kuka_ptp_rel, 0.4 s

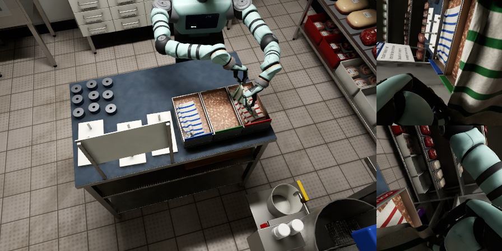R joints 109 26 -62 68 112 -62 -26, 607 146 1020, 45 17 -88, -16 98 10, 0, tips 15 34 103, 18 45 104, 3 38 106. L joints 95 40 -35 51 102 -82 -44, 761 156 1023, 54 10 -83, -18 98 0, 0, tips 13 -35 103, 16 -46 105, 4 -42 104. Torso joints 149. Base. Camera 1436 -189 2075, -50 4 -87, 8 100 0

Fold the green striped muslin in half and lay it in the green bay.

R: PTP_REL {A1 -2.04, A2 2.39, A3 0.34, A4 2.63, A5 -0.35, A6 0.24, A7 -0.63}
L: PTP_REL {A1 -0.20, A2 -1.34, A3 -0.72, A4 0.23, A5 -1.71, A6 1.51, A7 0.48}
